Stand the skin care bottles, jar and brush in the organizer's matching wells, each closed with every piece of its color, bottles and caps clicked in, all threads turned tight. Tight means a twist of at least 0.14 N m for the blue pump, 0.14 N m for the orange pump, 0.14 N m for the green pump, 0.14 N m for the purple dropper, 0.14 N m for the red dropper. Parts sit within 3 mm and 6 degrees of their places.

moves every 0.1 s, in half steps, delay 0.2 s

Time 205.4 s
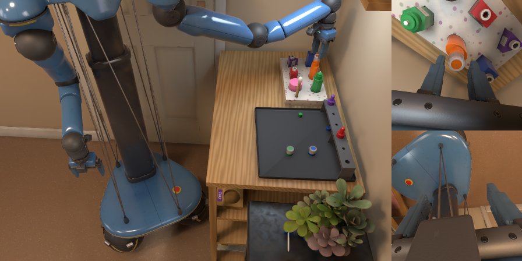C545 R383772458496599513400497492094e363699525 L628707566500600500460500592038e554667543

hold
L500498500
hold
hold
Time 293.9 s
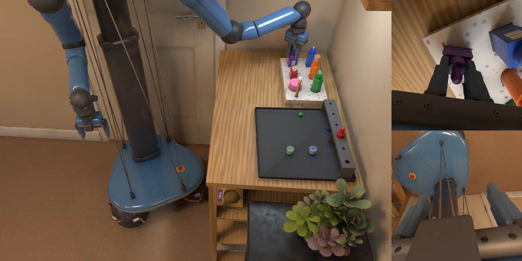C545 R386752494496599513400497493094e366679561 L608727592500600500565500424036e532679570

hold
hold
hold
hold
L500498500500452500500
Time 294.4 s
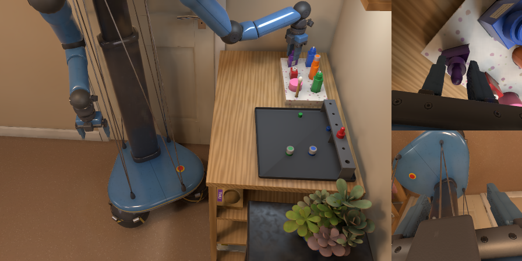C545 R386752494496599513400497493094e366679561 L608727592500600500549500413036e532679570

L500498500500402500500
L500500500500386500500
L500500500500386500500
L500500500500386500500
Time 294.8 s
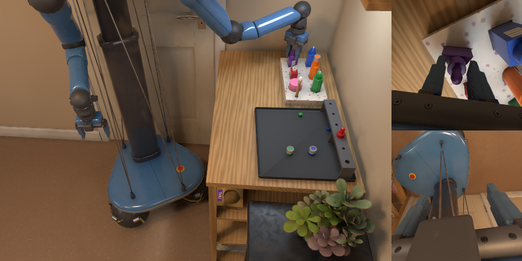C545 R386752494496599513400497493094e366679561 L608727592500600500583500445036e532679570

L500498500500384500500
L500498500500384500500
L500500500500386500500
L500500500500386500500
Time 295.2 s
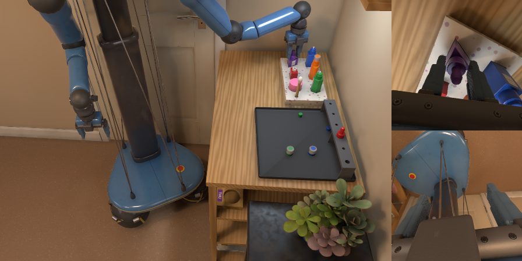C545 R386752494496599513400497493094e366679561 L608727592500600500592500540036e532679570

L500500500500384500500
L500500500500386500500
L498500498500386500500
L498498498500384500500
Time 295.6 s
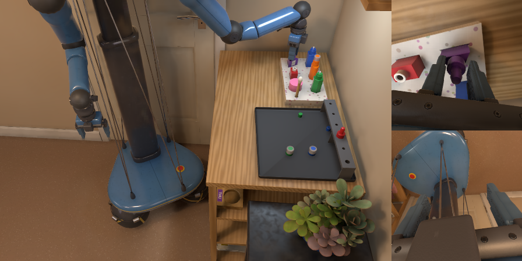C545 R386752494496599513400497493094e366679561 L609727592500600500537500593036e532679570

L500498500500384500500
L500500500500386500500
L500500500500386500483
L500500500500386500500
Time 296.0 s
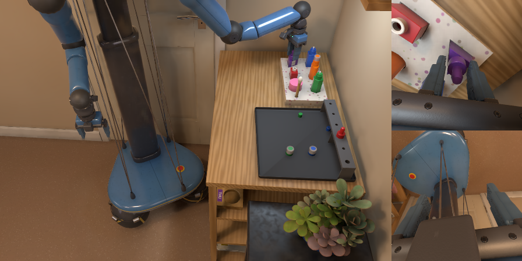C545 R386752494496599513400497493094e366679561 L608727592500600500442500582036e532679570

L500498500500394500500
L500498500500434500500
hold
L500500500500496500500
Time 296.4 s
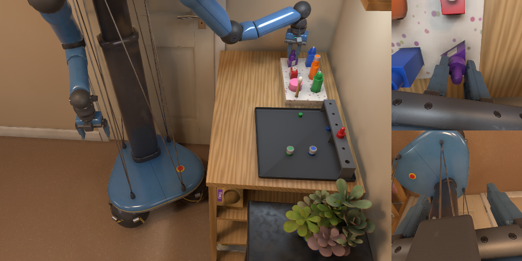C545 R386752494496599513400497493094e366679561 L608727592500600500403500526027e532679570

hold
hold
hold
L500500500500550500500
L500500500500600500500
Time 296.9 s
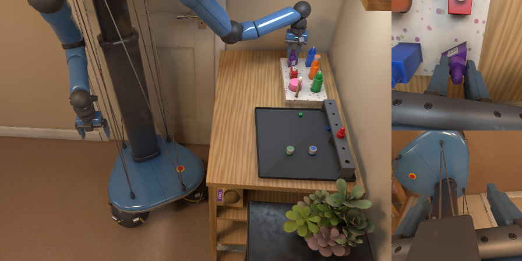C545 R386752494496599513400497493094e366679561 L608727592500600500402500522027e532679570

L500500500500614500500
L500500500500614500500
L500500500500614500500
L500500500500614500500
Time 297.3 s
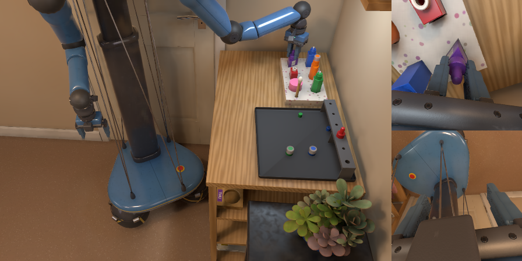C545 R386752494496599513400497493094e366679561 L608727592500600500432500573027e532679570

L500500500500616500500
L500500500500616500500
L500500500500614500500
L500500500500614500500
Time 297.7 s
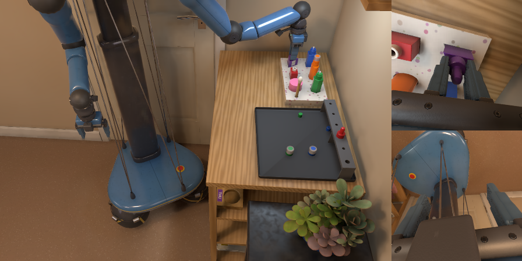C545 R386752494496599513400497493094e366679561 L608727592500600500524500597027e532679570

L500500500500616500500
L500500500500616500500
L500500500500616500500
L500500500500618500500
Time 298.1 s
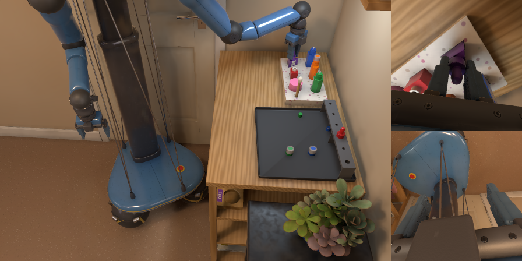C545 R386752494496599513400497493094e366679561 L608727592500600500590500544028e532679570

L500500498500618500500
L500498498500618500500
L500498500500618500500
L502500500500610500500
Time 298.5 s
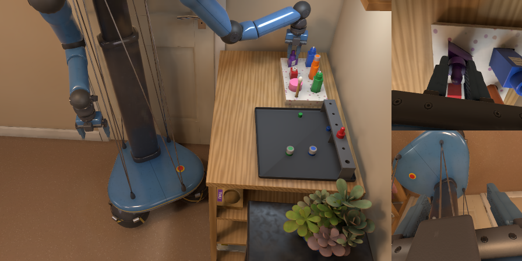C545 R386752494496599513400497493094e366679561 L608727592500600499591500459028e532679570

L502500500500568498500
L500500500500526498500
hold
hold
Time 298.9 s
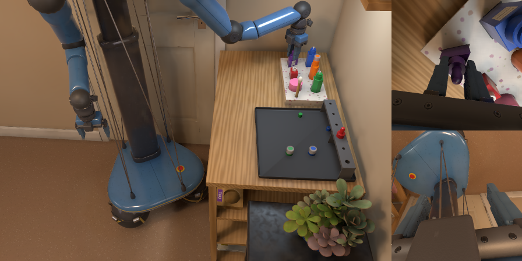C545 R386752494496599513400497493094e366679561 L608727592500600500550500413027e532679570

hold
hold
hold
L500500498
hold
hold
L500500498500502500512
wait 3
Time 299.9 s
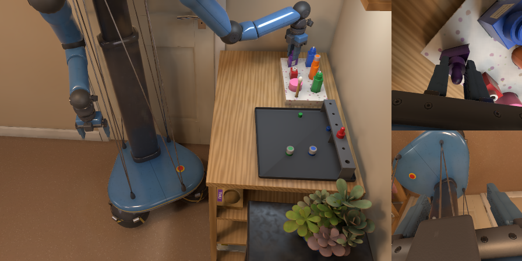C545 R386752494496599513400497493094e366679561 L608727592500600500549500413027e532679570

hold
hold
L500490502
L500476500500498498500
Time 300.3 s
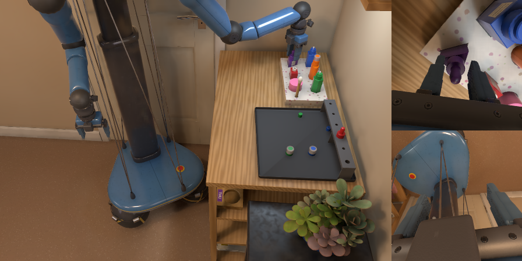C545 R386752494496599513400497493094e366679561 L608727591500600500548500413039e532679570

L502454494500492492500
L503430486501484486500
L505418466499476482500
L511416438495468480500
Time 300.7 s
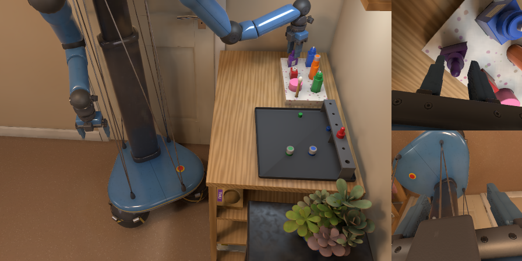C545 R386752494496599513400497493094e366679561 L609721591503600500551498414039e531679570

L512428408487460479500
L513448382481452477500
L516468369475444479500
L514484362467440483500
